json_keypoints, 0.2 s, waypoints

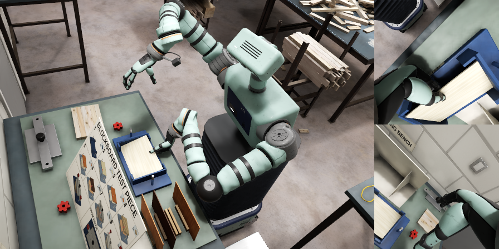R 518 -113 1155, 0 0 -100, 100 0 0, 81, tips 13 -10 103, 18 89 104, 3 90 105. L 499 -5 878, 96 8 -27, 26 14 96, 0, tips 12 -34 105, 18 -44 106, 3 -46 105. Base. Camera 770 630 1830, -36 -57 -74, -91 40 14
{"right": {"points": [518.3, -113.4, 1274.8, 467.6, -113.2, 1154.9, 568.2, -113.3, 1154.7], "thumb": [12.6, -10.3, 103.3], "index": [17.8, 89.0, 104.3], "middle": [3.4, 89.6, 105.3]}, "left": {"points": [383.5, -14.6, 910.9, 501.2, -3.6, 887.9, 496.0, -6.4, 868.8], "thumb": [11.7, -34.2, 104.7], "index": [17.5, -43.6, 105.7], "middle": [3.0, -45.9, 104.8]}, "base": [0.0, 0.0, 0.000]}

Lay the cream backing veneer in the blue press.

{"right": {"points": [518.1, -113.4, 1274.8, 467.6, -113.3, 1154.9, 568.2, -113.4, 1154.7]}, "left": {"points": [387.3, -14.6, 916.5, 502.2, -3.6, 882.2, 495.1, -6.3, 863.6], "thumb": [11.6, -33.1, 104.7], "index": [17.1, -44.0, 105.8], "middle": [3.1, -47.0, 104.8]}}
